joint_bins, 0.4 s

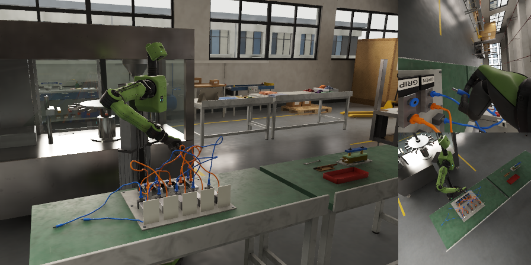R joints -43 91 119 4 8, 422 -309 1052, 68 -7 -73, 12 99 1, 0, tips 18 36 106, 19 55 108, 7 46 62, -10 44 55. Torso joints 857. Base. Camera 1193 -1896 1629, -37 90 -24, 92 39 1

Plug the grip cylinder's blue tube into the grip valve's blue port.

116 69 122 127 51 0 127 127 129 127 130 130 128 128 126 128 128 127 127 128 128 128
